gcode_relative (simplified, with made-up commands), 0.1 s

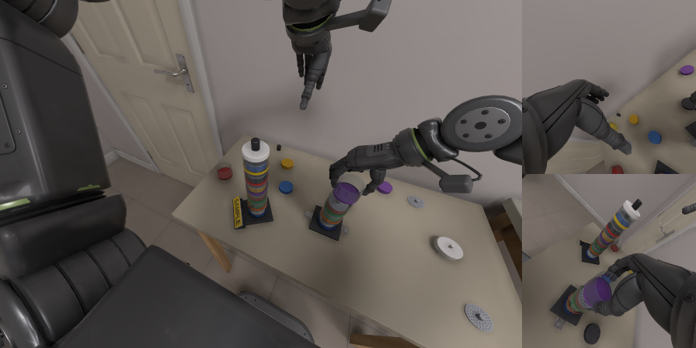R 417 -37 183, 0 -1 -100, -1 100 -1, 48, tips 13 8 105, 20 69 105, 5 69 105, -9 36 47, -18 35 43. L 484 102 331, 0 0 -100, -100 -1 0, 81, tips 13 10 103, 18 -89 104, 3 -90 105, -11 -90 102, -24 -88 86. Base. Camera 124 35 488, 59 29 -75, 44 -90 0

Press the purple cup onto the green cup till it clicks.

T1 G91 G1 X0.0 Y0.0 Z-1.6 A0.0 B0.0 C0.0 S33.6
